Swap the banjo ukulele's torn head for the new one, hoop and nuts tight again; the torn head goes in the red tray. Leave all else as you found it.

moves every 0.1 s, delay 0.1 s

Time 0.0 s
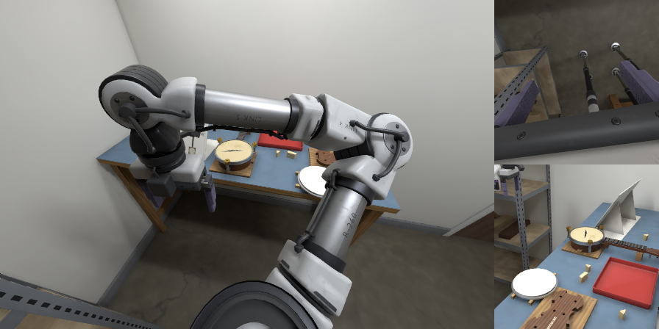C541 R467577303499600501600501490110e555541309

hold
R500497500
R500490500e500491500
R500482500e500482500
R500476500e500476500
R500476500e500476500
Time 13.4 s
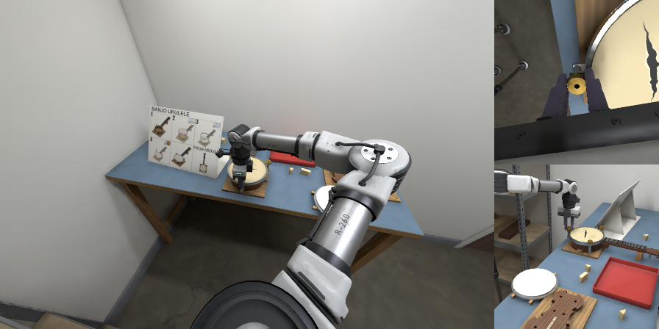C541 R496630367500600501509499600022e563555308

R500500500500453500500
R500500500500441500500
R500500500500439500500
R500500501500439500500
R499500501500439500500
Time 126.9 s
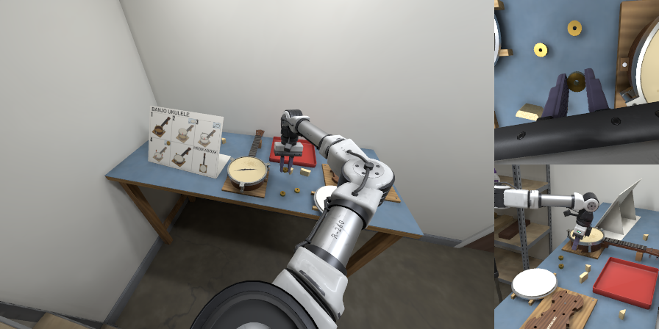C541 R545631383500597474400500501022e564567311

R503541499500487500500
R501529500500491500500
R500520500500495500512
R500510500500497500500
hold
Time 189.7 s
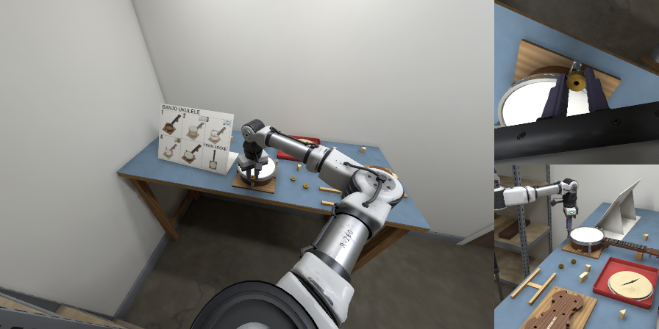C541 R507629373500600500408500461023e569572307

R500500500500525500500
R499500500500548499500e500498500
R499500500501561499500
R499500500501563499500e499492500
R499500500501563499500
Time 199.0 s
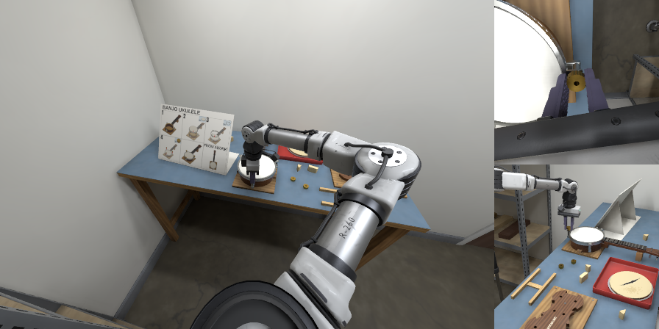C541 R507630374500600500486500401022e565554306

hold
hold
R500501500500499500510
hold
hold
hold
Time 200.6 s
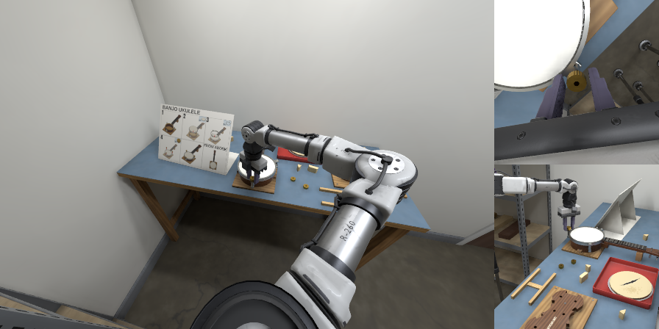C541 R507630373500600501574500433032e567559306

R500500500499437501500e502510501
R500500500499437501500
R500500500500437501500e501508501
R500501500500437500500
R500500501500437500500e500505501
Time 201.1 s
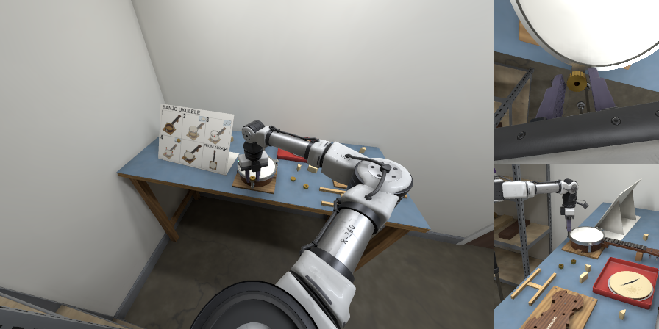C541 R507630373500600500593500538032e568564306

R499500500499436501500
R500500500499436501500e501505500
R500501500500437501500
R500500500500437500500e501505500
R500500500500437500500
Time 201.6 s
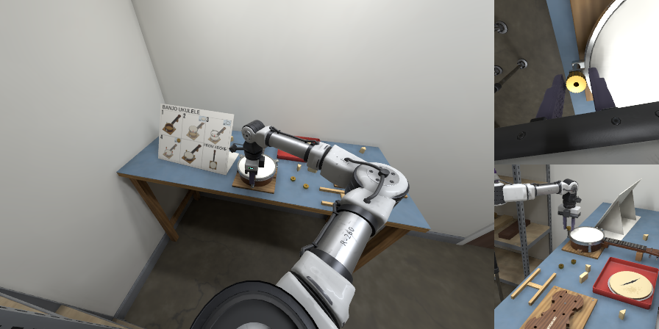C541 R507630373500600500506500600032e568568307

R500499500499437501500e500505501
R500500500499437501500
R500500500500437501500e500502500
R500501500500437501500
R500500500500437500500e500505501
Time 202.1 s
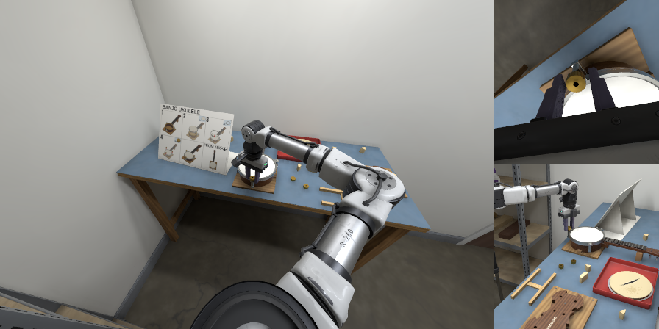C541 R507629373500600500412500548032e569571307

R500500500500437500500e500505501
R499500500499441501468
R500500500499462501500e500502500
R500500501500484500500
R500500500
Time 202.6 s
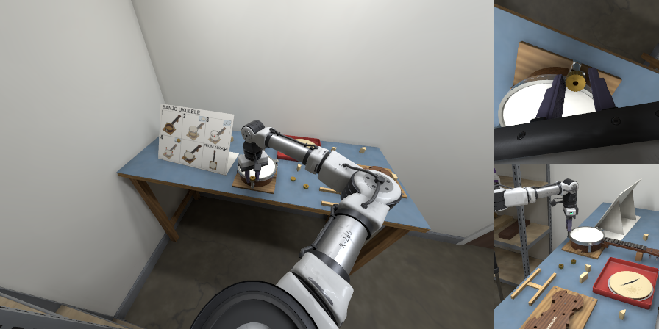C541 R507630373500600500408500462032e569573307

hold
hold
R500500499500505500500
R500500499500525500500
R500500499500548500500e500498500
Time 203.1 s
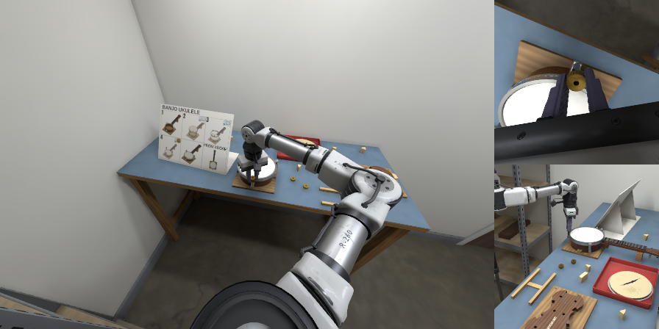C541 R507630374500600500406500466023e569573307

R500500499501561499500
R499500499501564499500e499492500
R499500499500564499500
R499500499500564499500e499493500
R499500499500564499500
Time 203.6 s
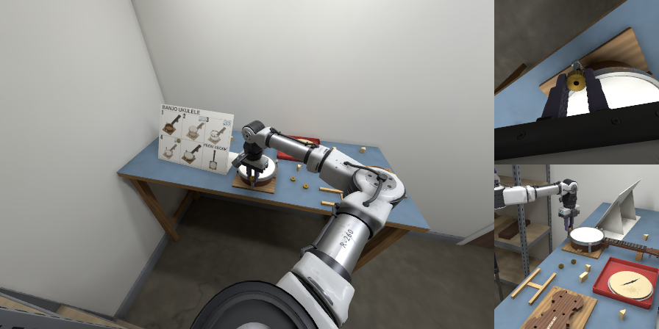C541 R507630374500600500424500565023e569571307

R499500499500564499500e498493501
R499500500500564499500
R498500500500564499500e498493501
R498500500500564499500e498490500
R498500500500564500500
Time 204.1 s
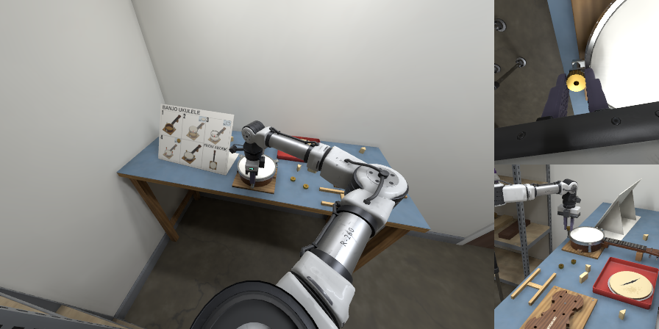C541 R507630373501600500526500597023e568569307

R498500501501564500500e498494501
R499500501501564499500
R499500501501564499500e498490500
R499500501501565499500
R499500501501565499500e498489499
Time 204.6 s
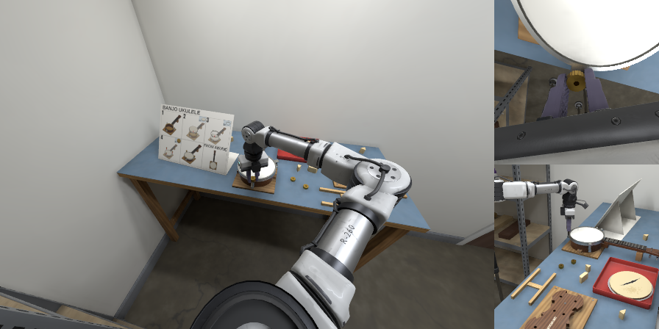C541 R507630373500600500598500518022e568565307

R499500501501564499500
R500500501501563499500e497487499
R500500501501563499500
R500500501501563498500
R500500501500564498500e495488501
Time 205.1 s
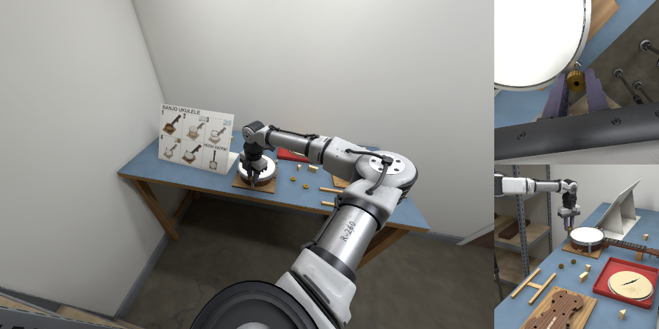C541 R507630373499600500558501419022e567560306

R500500500500564499500
R501500500500559499500e495486500
R501500500500538499500
R501500500500515499500
hold
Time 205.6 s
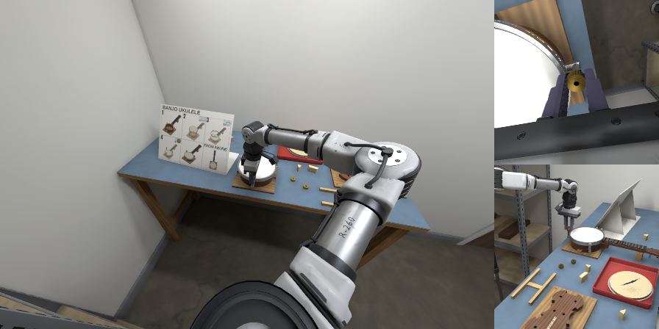C541 R507630374500600500473500404022e565554306

hold
R500500500500500500510
hold
hold
hold
R500500500500496500500
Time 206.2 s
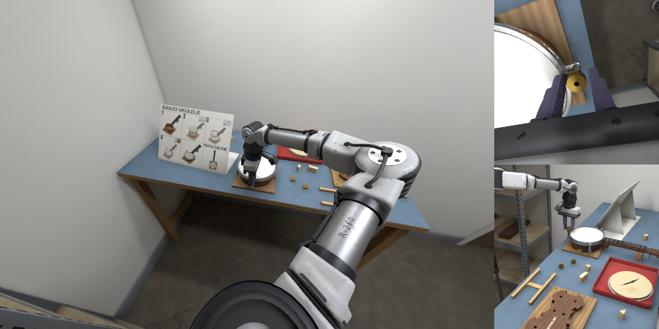C541 R507630373500600500472500404032e565554306

R500500500499476500500
R500500500499453501500e502508501
R500500500500440501500
R500500500500437501500e504511500
R500500500499437501500
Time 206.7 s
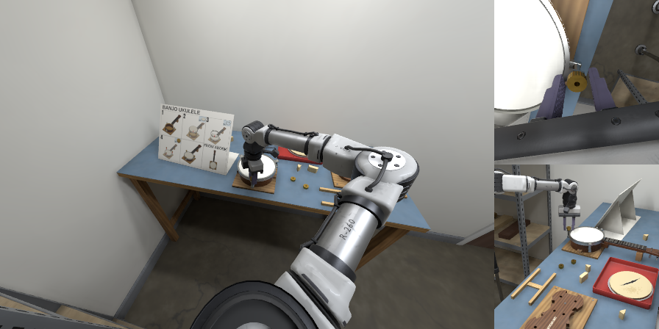C541 R507630373500600500537500407032e566557306

R500501500499437500500e502510501
R500501500500437501500
R500500500500437501500e502508500
R500500500499438501500
R499499500499438500500e500507502
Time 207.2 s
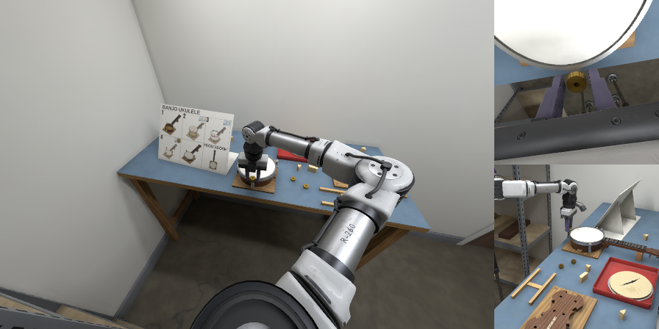C541 R507630373500600500600500493032e568563306

R499500500500437500500e501508501
R500500500500437501500e501505500
R500500500499437501500
R500500500499438501500e501506500
R500500500500437501500
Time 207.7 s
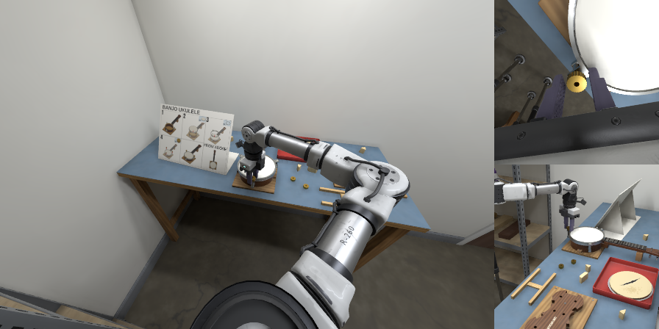C541 R507630373500600500550500587032e568567307

R501500500500437500500e501505500
R500500500500437500500
R499500500499442501468e500504501
R500501500500462501500
R501500500500485500500
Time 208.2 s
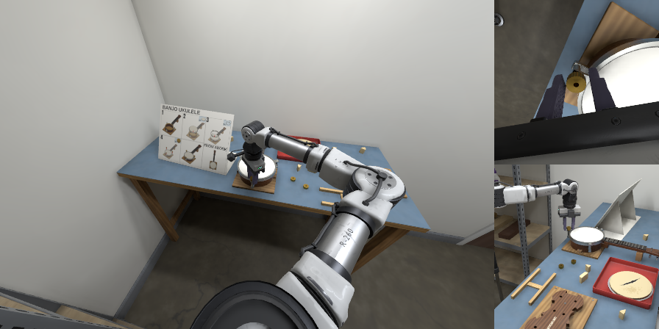C541 R507630373500600500449500586032e569571307

R500500500
hold
hold
R500500501500504500500
R500500500500525500500
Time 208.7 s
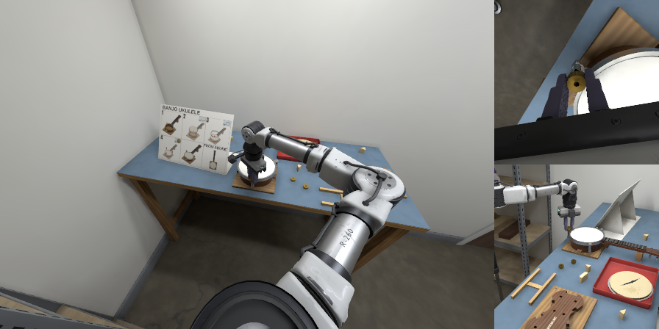C541 R507630373500600500445500583022e569571307

R500500500501548499500e499495500
R500500500501560499500
R500500500501562499500e499493500
R500500500500563500500e499493500
R500500500500563499500
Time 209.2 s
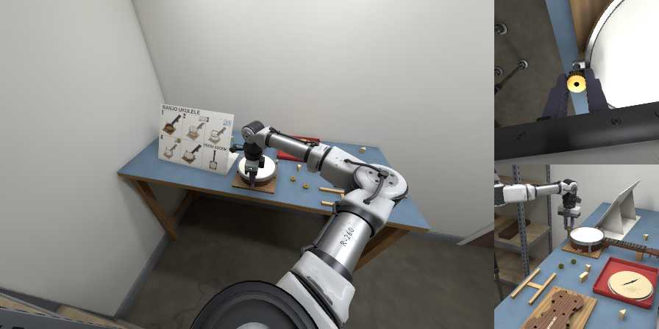C541 R507630373500600500529500596022e568569307

R500500500500563499500e498492500
R500500500501563499500
R500500500501563499500e498491500
R500500500500563499500
R500500500500564499500e497488500
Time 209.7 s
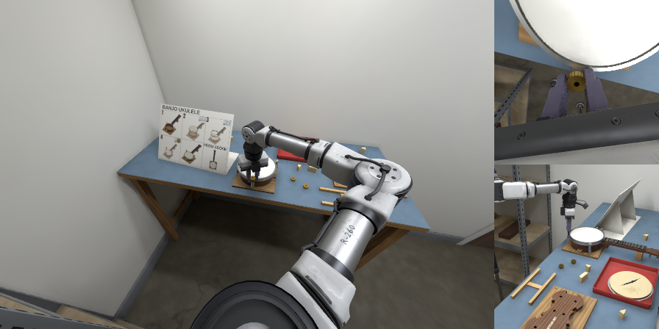C541 R507630373500600500599500517023e568565306

R500500500501564499500
R500500500501564499500e497489500
R500500500501564499500
R500500500500564499500e496488500
R500500500500564499500
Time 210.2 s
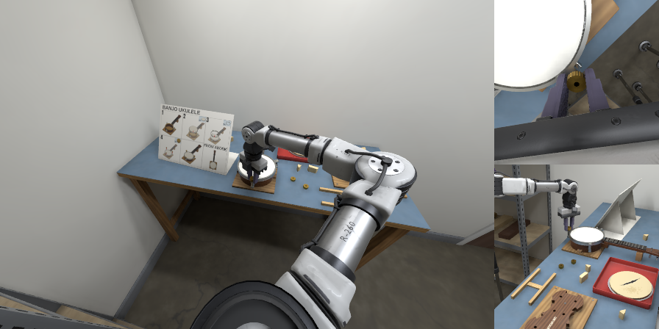C541 R507630373500600500559500419023e567560306

R500500500500564499500e495486500
R500500500500560499500
R500500500500539499500
R501500500500516500500
hold
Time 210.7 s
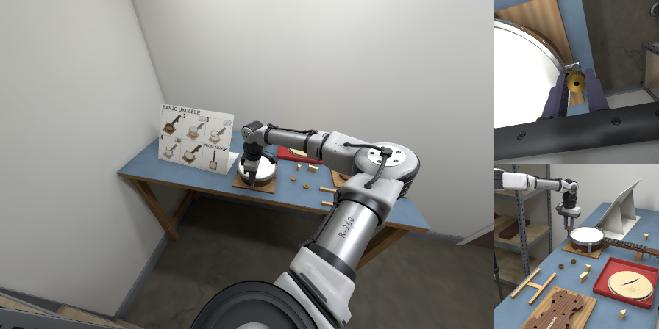C541 R507630373500600500474500403023e565555306

R501500500500502500500
hold
hold
R500500500500501500511
hold
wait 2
